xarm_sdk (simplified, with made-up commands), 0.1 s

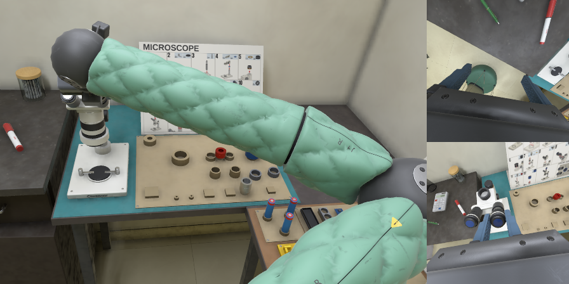R 750 -129 309, 70 19 -69, 24 -97 -2, 31. L 671 238 255, 0 0 -100, 50 -87 0, 110. Camera 117 -381 680, 81 0 -59, 7 -99 10
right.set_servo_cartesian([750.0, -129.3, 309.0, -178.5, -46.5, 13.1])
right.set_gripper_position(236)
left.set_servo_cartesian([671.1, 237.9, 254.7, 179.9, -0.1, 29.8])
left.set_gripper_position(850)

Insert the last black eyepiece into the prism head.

right.set_servo_cartesian([757.5, -127.0, 301.6, -178.5, -46.5, 13.1])
right.set_gripper_position(0)
left.set_servo_cartesian([670.8, 237.9, 254.8, 179.9, -0.1, 29.8])
